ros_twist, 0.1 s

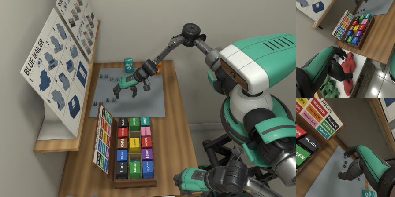R 552 -293 158, 9 -20 -98, 99 -5 10, 65, tips 15 7 124, 24 87 126, 7 87 125, -10 40 66, -22 39 59. L 376 297 243, 0 0 -100, -77 64 0, 60, tips 15 -9 125, 24 -84 126, 6 -84 125, -10 -40 66, -21 -39 59. Base. Camera 571 683 1026, -10 -73 -68, -99 14 -1

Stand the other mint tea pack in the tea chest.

right_twist: {linear: {x: -0.028, y: -0.263, z: -0.016}, angular: {x: 0.17, y: 0.05, z: 0.09}}
right_gripper: {position: 0.065}
right_thumb: {thumb_x: 0.000, thumb_y: 0.000, thumb_z: 0.000}
right_index: {index_x: 0.000, index_y: 0.000, index_z: 0.000}
right_middle: {middle_x: 0.000, middle_y: 0.000, middle_z: 0.000}
right_ring: {ring_x: 0.000, ring_y: 0.000, ring_z: 0.000}
right_little: {little_x: 0.000, little_y: 0.000, little_z: 0.000}
left_twist: {linear: {x: 0.000, y: 0.000, z: 0.000}, angular: {x: 0.00, y: 0.00, z: 0.00}}
left_gripper: {position: 0.060}
left_thumb: {thumb_x: 0.000, thumb_y: 0.000, thumb_z: 0.000}
left_index: {index_x: 0.000, index_y: 0.000, index_z: 0.000}
left_middle: {middle_x: 0.000, middle_y: 0.000, middle_z: 0.000}
left_ring: {ring_x: 0.000, ring_y: 0.000, ring_z: 0.000}
left_little: {little_x: 0.000, little_y: 0.000, little_z: 0.000}
cmd_vel: {linear: {x: 0.000, y: 0.000}, angular: {z: 0.00}}
